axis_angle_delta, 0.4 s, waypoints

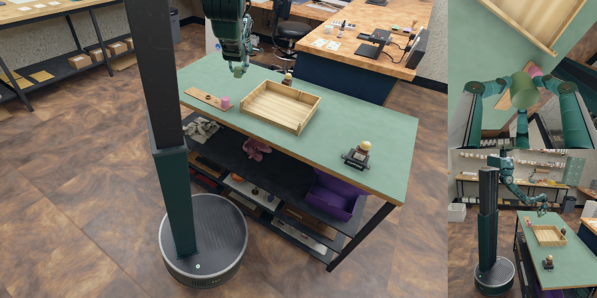R 324 456 175, -23 -19 -95, -72 -63 30, 43, tips 0 -29 152, 25 14 152, -27 16 152. Base. Camera -137 -664 764, 24 67 -70, 95 -30 4

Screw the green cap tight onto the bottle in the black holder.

position: 6.7 -3.0 -0.2; rotation: -0.09 -0.48 0.87 1.1; gripper: 2.8; thumb: 0.0 1.1 -0.4; index: -1.9 -0.8 -0.7; middle: 1.8 -0.8 -0.7
base: 0.0 0.0 0.0
